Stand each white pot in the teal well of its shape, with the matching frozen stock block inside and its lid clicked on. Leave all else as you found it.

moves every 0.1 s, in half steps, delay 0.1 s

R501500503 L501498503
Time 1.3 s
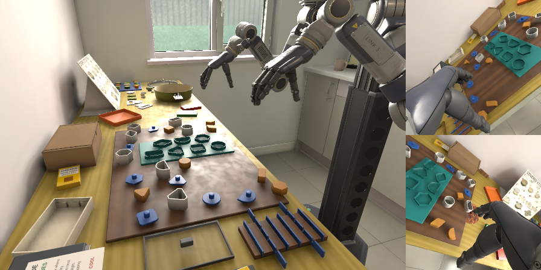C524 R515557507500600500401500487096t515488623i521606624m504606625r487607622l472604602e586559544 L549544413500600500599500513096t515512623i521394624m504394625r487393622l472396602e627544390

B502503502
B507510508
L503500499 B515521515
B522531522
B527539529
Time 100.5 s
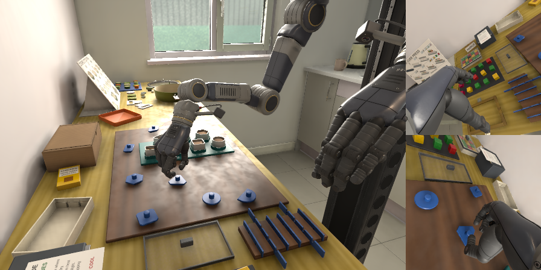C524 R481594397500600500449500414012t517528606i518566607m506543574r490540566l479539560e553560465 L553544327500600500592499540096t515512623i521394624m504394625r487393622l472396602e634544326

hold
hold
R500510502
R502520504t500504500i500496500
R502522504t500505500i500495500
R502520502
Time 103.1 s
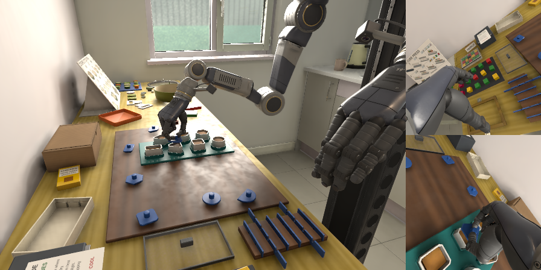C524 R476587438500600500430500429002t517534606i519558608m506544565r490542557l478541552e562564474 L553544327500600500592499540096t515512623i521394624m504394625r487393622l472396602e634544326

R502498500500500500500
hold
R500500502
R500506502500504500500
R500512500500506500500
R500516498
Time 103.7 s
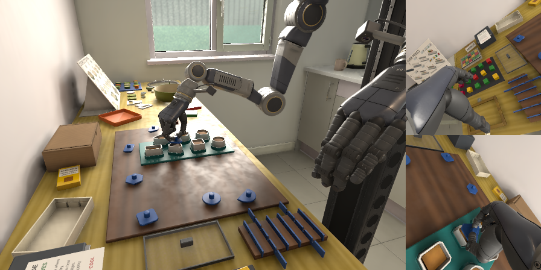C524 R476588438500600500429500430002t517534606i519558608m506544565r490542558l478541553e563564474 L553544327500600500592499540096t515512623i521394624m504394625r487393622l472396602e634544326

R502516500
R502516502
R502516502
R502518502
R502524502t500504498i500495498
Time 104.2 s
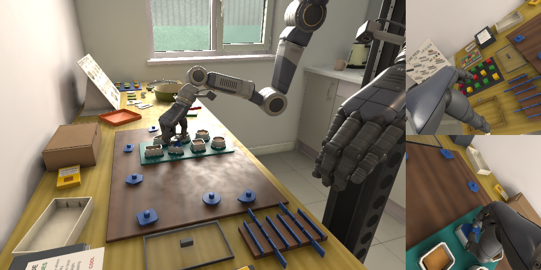C524 R476591438499600500428500431002t518534606i519558608m506544565r490542558l478541553e564564474 L553544327500600500592500540096t515512623i521394624m504394625r487393622l472396602e634544326

R500526502t501505498i501494498m500500499r499500499l500501499
R500530502t501506498m500501498r499501498
R500532502i501493498
Rt500507498l501500499
R502520502
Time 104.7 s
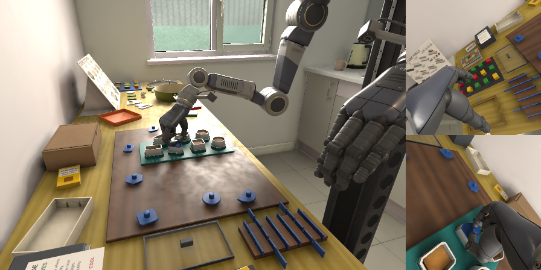C524 R476592438498600500428498431003t518533605i519558607m506545563r489543556l478542552e564564474 L554544327500600500592500540096t515512623i521394624m504394625r487393622l472396602e634544326

R502510502
R500500502
R502492502
R502488502
R502488502t501506497m500500499
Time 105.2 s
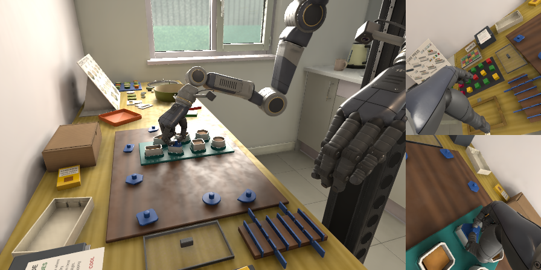C524 R476591438500600500428500430003t517534606i518557608m506545563r489543556l478542551e563564474 L552545327501600500592499540096t515512623i521394624m504394625r487393622l472396602e634544326

Rt501504498i501496497
Rt501503499i501496498m500499501r500500501l500500501
Rm500499502r500499501l500499501
Rm500499503r500499502
Ri500497498l501499501
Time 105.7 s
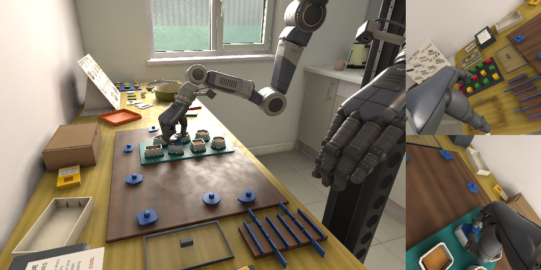C524 R476589438500600501428500431002t518534607i519557608m506544564r490542557l478541552e563564474 L553544327500600500592500540096t515512623i521394624m504394625r487393622l472396602e634544326

R502502502t500501499i500499499m500500499r500501500l500501500
R502506502t500499500i500501500r500501499
R502506502t500498500i500502500
Rt500496501i500503500
Rt500496500i500504500
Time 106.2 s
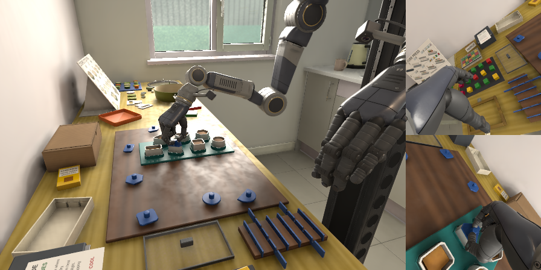C524 R476591438500600501428500431005t518532607i518559608m506544564r490543557l478542552e563564474 L553544327500600500592499540096t515512623i521394624m504394625r487393622l472396602e634544326

Rt499494500i499507500m500500504r500500502l501498502
R502490500t499497499m500500506r500497504l500499503
R502476500t500499500m500499507r500497504l501498505
R500462486500502500500t500501500m500500506r500500502
R498454468i500500499m500500504r500500502l500500502
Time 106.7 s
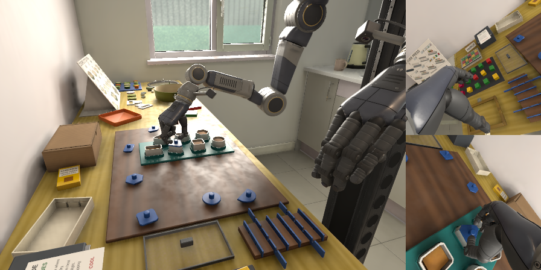C524 R476587438500600500428500431013t517527607i517566608m506543570r490540561l478540556e562564473 L553544327500600500592499540096t515512623i521394624m504394625r487393622l472396602e634544326

R493462444500502500500m500500503r500500502l500500502
R493480424500502500500r500500502
R491494414500504500500r500500502l501499502e470488482
R491498412r500500502
R491498412498504502500r500500502
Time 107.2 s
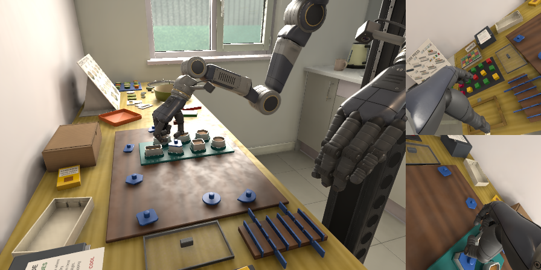C524 R473581419500600501426501433013t517527607i517566607m506543574r490541564l478539559e553560468 L553544327500600500592499540096t515512623i521394624m504394625r487393622l472396602e634544326

R493498412
R491500412498502500500r500500501
R491500412500502500500
R491500412500504502500
R491500412
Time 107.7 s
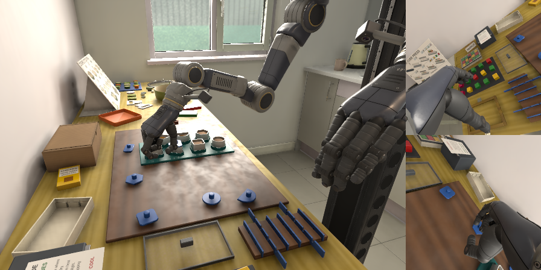C524 R471581394500600501424501435012t517527607i517566607m506543574r490540566l479539560e545554458 L553544327500600500592500540096t515512623i521394624m504394625r487393622l472396602e634544326

R493512414498504500500
R493526414
R491542416500502502500
R491550418500504502500
R495544436
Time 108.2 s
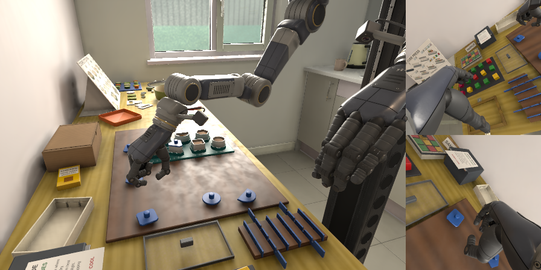C524 R468587372500600501423501437012t517527607i517566607m506543574r490540566l479539560e540546446 L553544327500600500592500540096t515512623i521394624m504394625r487393622l472396602e634544326

R497528458
R498514482
hold
hold
R502498504
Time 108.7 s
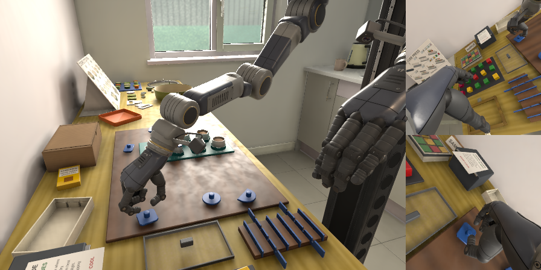C524 R467594361500600501422500438012t517527607i517566607m506543574r490540566l479539560e538538438 L553544327500600500592500540096t515512623i521394624m504394625r487393622l472396602e634544326

hold
R502508502
R502518502500502500500t500503500i500498500
R502522504t500505500i500495500
R502520504
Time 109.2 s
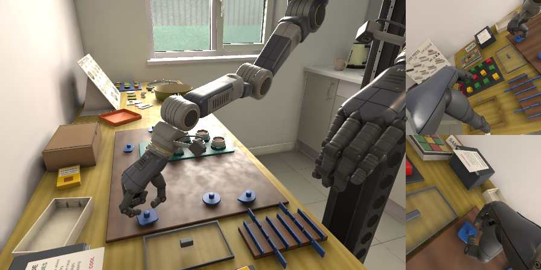C524 R467597361500600501421500438011t517529607i517565607m506543574r490540566l479539560e538537437 L553544327500600501592499540096t515512623i521394624m504394625r487393622l472396602e634544326

R502514504i500495500
R500506502i500495500
Rt500501500i500495500
R502498502t500502500i500495500
Rt500499499i500499499
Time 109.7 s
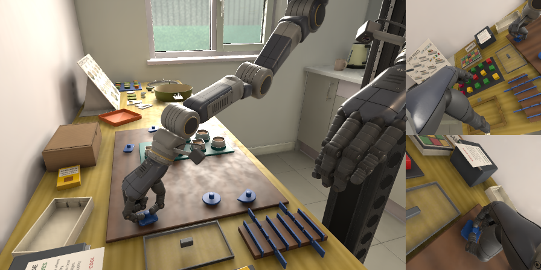C524 R467600361500600501421500438003t517533607i518558608m506543574r490540566l479539560e538537437 L553544327500600500592499540096t515512623i521394624m504394625r487393622l472396602e634544326

R502494504t501502498i501498498m500500499r500500499l500500499
R504488512t501505497i501496497m500500497r500500497l501500497
R508480526498502500500i501495498
R517464546498504500500t500506498i501494498m500500497r500500497l501501497
R523444566500504500500i501493497m500500497r500500497l501501497
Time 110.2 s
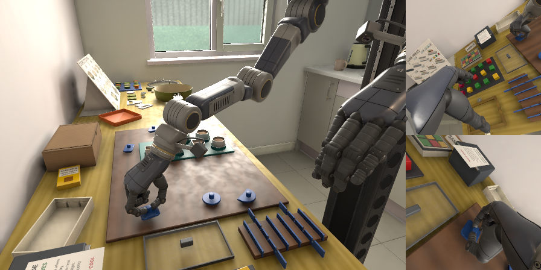C524 R469595366500600500420500440002t518534606i519558608m507543571r490540563l479539557e540544443 L553544327500600501592499540096t515512623i521394624m504394625r487393622l472396602e634544326

R527432578500504500500t500506497m500500497
R527432582500506500500t500507497i501492496m500500497r500500497l500500498
R527444582502506498500m500500497l500500498
R527456580502504498500m500500497r500501497l500500498
R527474582500504498500
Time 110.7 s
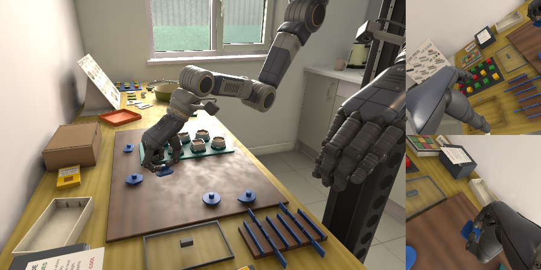C524 R476580387499600500418499443002t517534606i518557608m507544566r490540559l479540553e548555456 L553544327500600501592499540096t515512623i521394624m504394625r487393622l472396602e634544326

R527490582500506498500m500500497r500501498l500501499
R527498582502506500500
R527500582502504500500
R527500582500504498500m500501499r499501499l500501499
R527500580500506498500
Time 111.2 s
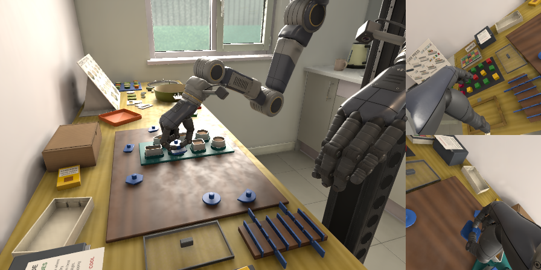C524 R483578409500600500415500447002t517534606i518557608m507544563r490542557l478541552e559563466 L553544327500600501592499540096t515512623i521394624m504394625r487393622l472396602e634544326

R527500580502506500500
R527500580502506500500
R527504580t501506497m500501500r500501499
R527510580500504500500t500504498i501495497
R527522580500506500500t500503499i501496498m500500501r500501500
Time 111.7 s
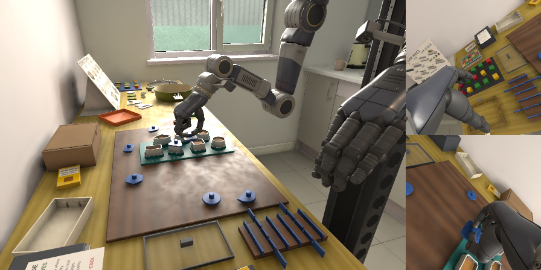C524 R490580430500600500413500452003t518534606i518557608m507545563r490543556l478542551e573566473 L553544327500600500592499540096t515512623i521394624m504394625r487393622l472396602e634544326

R525534576500506498500m500499502r500500502l501500501
R521532558500504498500m500499502l501499502
R514524538m500500502r500499502
R508512520502502500500
R502504508
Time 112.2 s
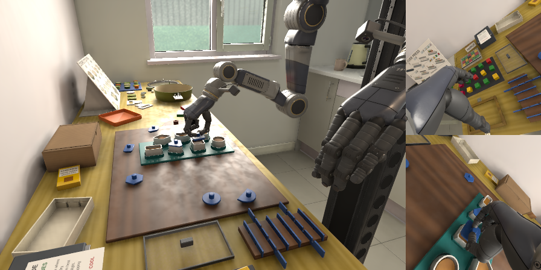C524 R495587443500600500411500455002t518533607i519557608m507545565r490542558l479541553e584567476 L553544327500600500592499540096t515512623i521394624m504394625r487393622l472396602e634544326

hold
hold
R500506500500498500500
R498514500498496500500
R500518502
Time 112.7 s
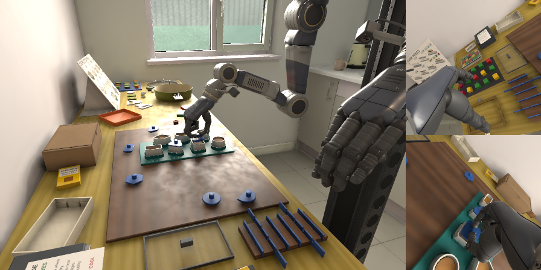C524 R494588443500600500411500454003t518533607i519557608m507545565r490542558l479541553e584567476 L553544327500600500592499540096t515512623i521394624m504394625r487393622l472396602e634544326

R502516502
R502514500
R500516500
R502518502
R502522502t501504498i501495497
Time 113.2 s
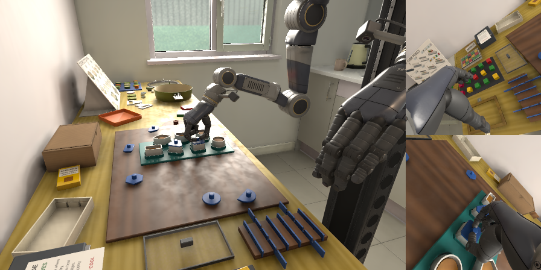C524 R494591443499600500411499454003t517533606i519557608m507545566r490542558l479541553e586567477 L553544327500600500592500540096t515512623i521394624m504394625r487393622l472396602e634544326

R502528502i501494497m500500499r500501499l500501499
R502532502502500498500t501506498m500500498r500501498
R502532502i501493498
Rt501507498i501492498l500500499
R502520502m500500499
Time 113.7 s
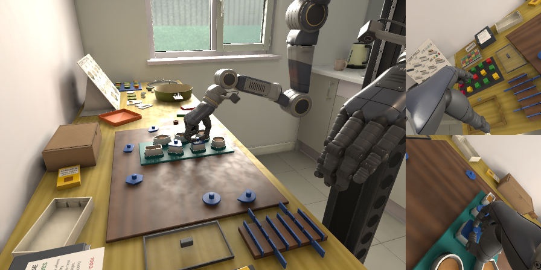C524 R494592443498600500411498454003t518534605i519558607m507545564r490543557l478542552e586567477 L553544327500600500592500540096t515512623i521394624m504394625r487393622l472396602e634544326

R502510502
R502500502r500501499
R502492502
R502490502
R502488502
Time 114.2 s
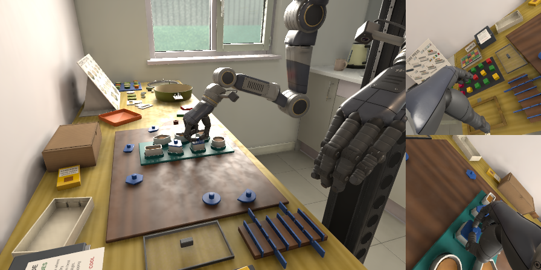C524 R494591443500600500411500454002t518533606i519557608m507545563r490543556l478541551e585567476 L552544327500600500592499540096t515512623i521394624m504394625r487393622l472396602e634544326

Rt500504498i501495497
Rt500503498i501496497m500500501r500499501l501500501
Rm500500502
Ri500496498r500499502l501500502
Rm500500502
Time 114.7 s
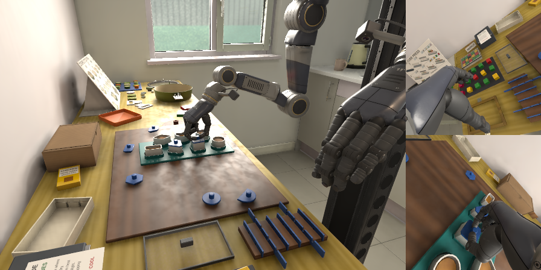C524 R494590443500600500411500454002t518534606i519558608m507545565r490542557l479541552e585567476 L553544327500600500592499540096t515512623i521394624m504394625r487393622l472396602e634544326

hold
hold
R502502502t500502499i501497498
R502506502t500501500i500499500
R502506502t500499500i500501500
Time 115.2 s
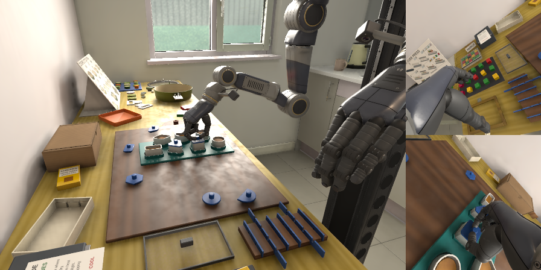C524 R494590443500600500411500454003t518534606i518558608m507545566r490542558l479541553e585567477 L553544327500600500592499540096t515512623i521394624m504394625r487393622l472396602e634544326

Rt500497500i499503500m500500499
Rt500496501i499504500
Rt500494500i499507500m500500501r500500501l500499501
R502488500i499506499m500499505r500498503
R502474498t500498499m500500506r500498504l500500503
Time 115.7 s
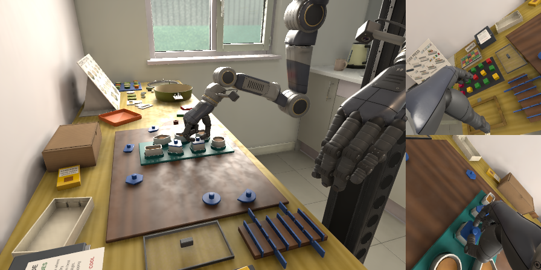C524 R494590443500600500411500454013t518527607i517565608m507544567r490542560l478541554e585567476 L553544327500600500592499540096t515512623i521394624m504394625r487393622l472396602e634544326

R504460484500496500500m500500506r500498504l500500503
R508454466500492500500m500500504r500499503l500500503
R509466442500490500500r500500502
R513484424500488500500m500500502r500500502l500500502
R515496414500488500500
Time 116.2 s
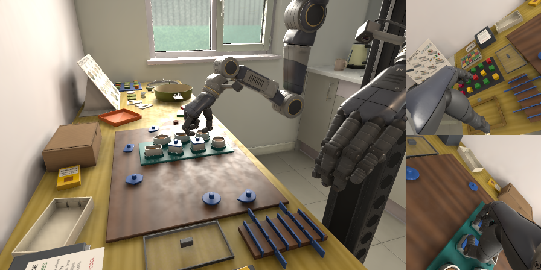C524 R496581431500600501415500447013t518527606i517567608m507544574r490540564l478540558e578567475 L553544327500600500592499540096t515512623i521394624m504394625r487393622l472396602e634544326

R515498414500488500500r500500502l500499501
R515500414498488500500l501499501
R515500414498488500500l501499501
R515500414498486500500
R515502414500486500500
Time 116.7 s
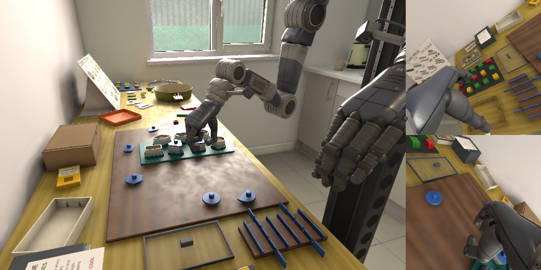C524 R500581407500600500422500437013t518527606i517567608m507544574r490540566l479539560e570566470 L553544327500600500592499540096t515512623i521394624m504394625r487393622l472396602e634544326

R517516414500488500500
R515530414498488500500
R515544416498488500500
R515550422498488500500
R511542442498490502500
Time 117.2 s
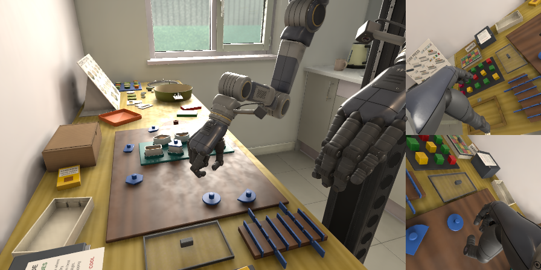C524 R504590383500600501430501429013t518527606i517567608m507544574r490540566l479539560e563563463 L553544327500600500592499540096t515512623i521394624m504394625r487393622l472396602e634544326

R508526464498492502500
R504512484
hold
hold
hold
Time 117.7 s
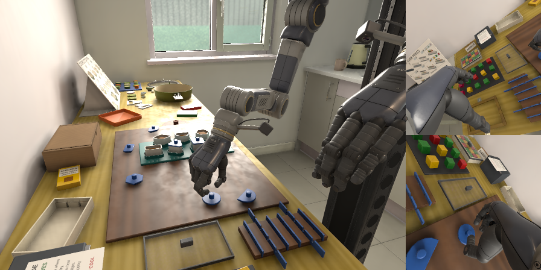C524 R504594378500600500432500426013t518527606i517567608m507544574r490540566l479539560e562563462 L553544327500600500592500540096t515512623i521394624m504394625r487393622l472396602e634544326

hold
hold
hold
R500498504
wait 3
R504510502
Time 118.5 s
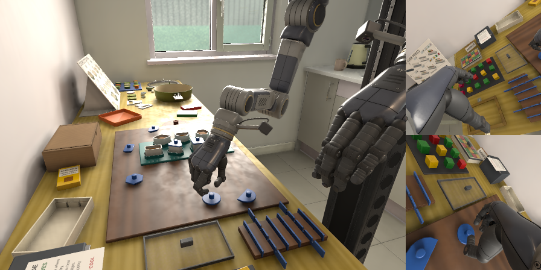C524 R504594378500600500432500426013t518527606i517567608m507544574r490540566l479539560e562563462 L553544327500600500592499540096t515512623i521394624m504394625r487393622l472396602e634544326

R504520502t500504500i501496500
R504522504t500505500i501495500
R502520504i501495500
R502514502i500495500
R500506502i500495500
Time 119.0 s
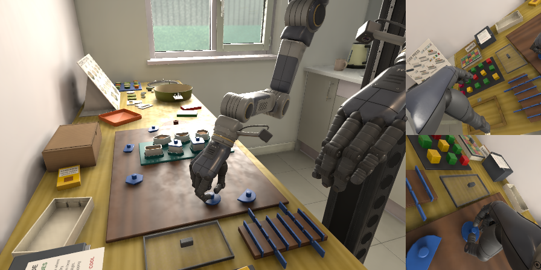C524 R505599378500600500432500426006t518532606i518561608m507544574r490540566l479539560e563563463 L553544327500600500592499540096t515512623i521394624m504394625r487393622l472396602e634544326

R500502502t499502500i500495500
Rt500503500i501495500
R502496502t500499500i500499500
R502494504t500502498i500498498m500500499r500501499l500500499
R502486516t501504497i501496496m500500497r500500497l500500497
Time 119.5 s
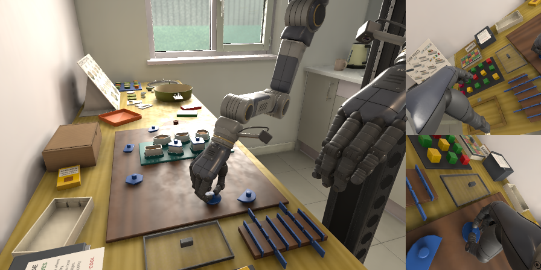C524 R505599378500600500432500426003t518532606i518557608m507544574r490540566l479539559e563563463 L553544327500600500592499540096t515512623i521394624m504394625r487393622l472396602e634544326

R504476532t501506497i501495497
R507456554t500506498i501493497m500500497r500500497l501500497
R509440572t499504499i501494498m500500497r500500497l501501498
R511432584t499503499i501495498m500500497r500500497l501501498
R511434588t500504498i501494497m500500497r500500497l500500498
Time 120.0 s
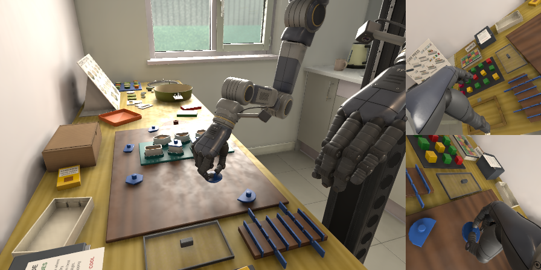C524 R506587393499600500432499427002t518534606i518557608m507544569r490540561l479540555e569565469 L553544327500600501592499540096t515512623i521394624m504394625r487393622l472396602e634544326

R509446588t500505497m500500497r500500497l500500498
R509464588i501493496m500500497l500500498
R511482588t501506497m500500497r500501498l500501498
R511494588m500500497
R511498588r499501498l500501499
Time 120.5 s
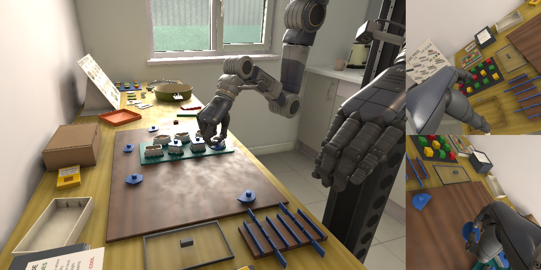C524 R509578416499600500432499426002t518534606i518557608m507544564r491540558l479541552e579567475 L553544327500600501592499540096t515512623i521394624m504394625r487393622l472396602e634544326

R511500588t500505497m500501498l500501499
R511504588t499503498i501496497r499501499
R511512588t500502499i501496498m500500501r500502500
R511526586r500501501l500499501
R509536578t500502499m500499502
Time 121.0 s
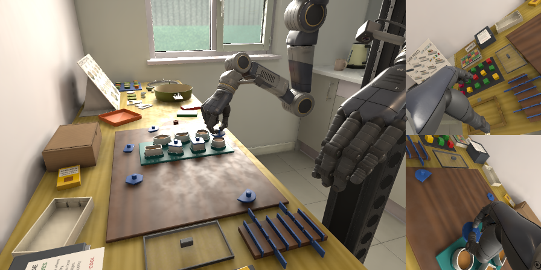C524 R512581440499600500432499426002t518534606i519557608m507545564r490542557l478542551e593567478 L553544327500600500592499540096t515512623i521394624m504394625r487393622l472396602e634544326

R507532560m500500502r500500501l500499502
R504522538
R502512520
R502504508502500498500l501500500
hold
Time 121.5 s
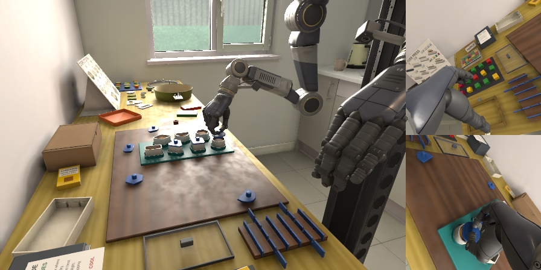C524 R513587449500600500432500426002t518534606i519557608m507545566r490542558l478541553e598566477 L553544327500600500592499540096t515512623i521394624m504394625r487393622l472396602e634544326

R502498500500500500500i501495497m500500499
R502500500r500500499l500501499
R500506498t500503498
R498514498m500500499r500501499
R500516498
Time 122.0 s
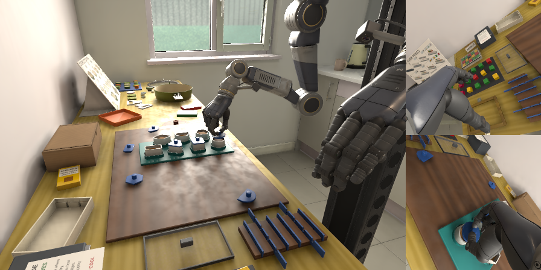C524 R512588448500600500432500426002t518534606i519557608m507545565r490542557l478542552e598566477 L553544327500600500592500540096t515512623i521394624m504394625r487393622l472396602e634544326

R502516500m500500499r500501499l500500499
R502516502
R500516502
R500518502t500504498i501494497m500500499
R502522502i501493497
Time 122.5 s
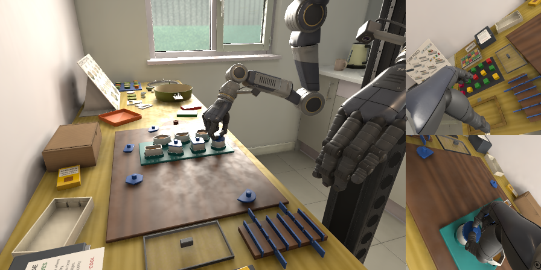C524 R512591448499600500432500426003t518534606i519558607m507545564r490543556l478542551e599566478 L553544327500600500592500540096t515512623i521394624m504394625r487393622l472396602e634544326

R502526504t500505498
R502530504t500506498
R500530502
Ri501492498
R500520502
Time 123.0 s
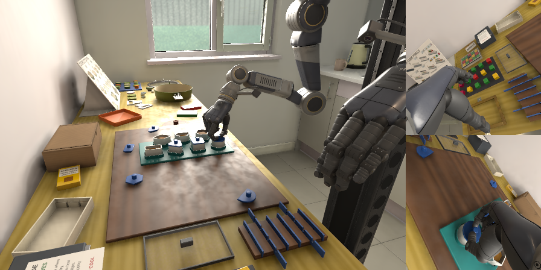C524 R512592448498600499432498427003t519534605i519558606m507545563r490543556l478542551e600565478 L554544327500600500592500540096t515512623i521394624m504394625r487393622l472396602e634544326

R502508502
R502498502
R502492502
R502488502
R502488502t500506497i501494497
